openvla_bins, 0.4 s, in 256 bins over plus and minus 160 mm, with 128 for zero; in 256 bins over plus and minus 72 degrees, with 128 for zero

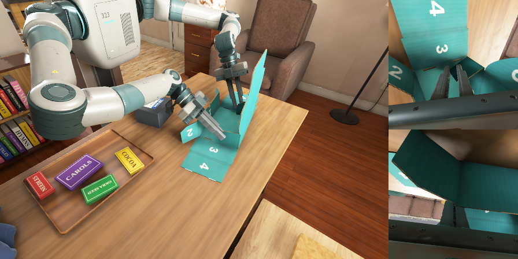R 98 20 708, 71 69 14, 43 -58 69, 2. L 192 -109 865, 27 92 27, 86 -10 -50, 18. Base. Camera 522, 2 -75 -66

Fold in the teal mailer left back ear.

128 128 128 128 128 128 8 143 148 103 139 135 120 39 128 128 128
